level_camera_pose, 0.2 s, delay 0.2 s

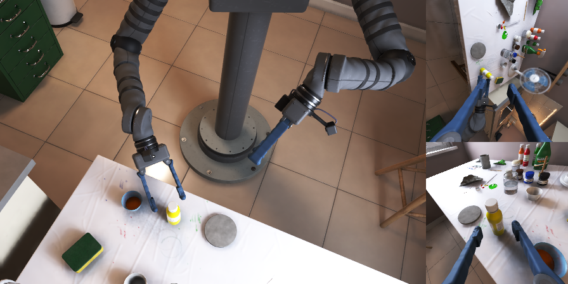R -70 1017 358, 36 56 -75, -90 0 -44, 72. L 161 784 401, -55 67 -50, -32 -72 -62, 51. Camera 1837, 5 88 48, 100 -6 0
R482754339536556425410500456072 L540696350445567450468428438051

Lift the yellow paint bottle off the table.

R488760329537550422410500457072
